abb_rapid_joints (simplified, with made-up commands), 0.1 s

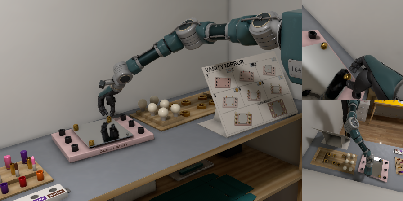R joints 49 84 -82 52 70 -39 66, 359 -792 71, 0 0 -100, 22 -98 0, 30, tips 15 24 124, 24 69 125, 6 68 125, -10 40 66, -21 38 59. Torso joints 748. Base. Camera 1106 683 677, -52 -79 -32, -82 57 -7
MoveAbsJ [49.3,83.8,-82.4,51.7,69.8,-38.7,65.9], v10, fine, tool0;
g_MoveTo 29.7;
Set_thumb [14.9,23.8,124.2];
Set_index [23.6,68.6,125.4];
Set_middle [5.9,68.3,125.1];
Set_ring [-9.6,40.0,66.3];
Set_little [-21.2,38.5,59.2];
Set_torso [748.3];
Set_base [0.0,0.0,0.0];

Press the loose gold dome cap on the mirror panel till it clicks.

MoveAbsJ [48.2,82.6,-82.7,50.2,70.3,-37.4,66.1], v60, fine, tool0;
Set_thumb [14.7,24.5,124.2];
Set_index [23.2,68.4,125.4];
Set_middle [5.9,68.4,125.1];
Set_ring [-9.6,40.0,66.4];
Set_little [-20.6,38.7,58.6];
Set_base [0.0,0.1,0.0];
